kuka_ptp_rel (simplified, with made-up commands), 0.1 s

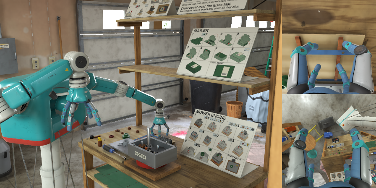R joints 73 75 -39 111 107 -113 -33, 388 -326 443, 0 1 -100, 0 100 1, 126, tips 0 -73 123, 72 0 123, 0 72 123, -72 0 123. L joints 37 67 -57 44 -87 66 -5, 416 657 53, 0 -1 -100, 97 26 -1, 81, tips 0 52 123, 44 0 123, 0 -42 123, -39 0 123. Torso joints 637. Base. Camera 906 -1187 751, -31 93 -21, 95 32 -2

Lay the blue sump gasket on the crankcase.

L: GRIP(62.1)
L: SET_thumb({thumb_x 0.0, thumb_y -3.1, thumb_z 0.1})
L: SET_index({index_x -3.2, index_y 0.0, index_z 0.0})
L: SET_middle({middle_x 0.0, middle_y 3.3, middle_z 0.0})
L: SET_ring({ring_x 3.3, ring_y 0.0, ring_z 0.1})
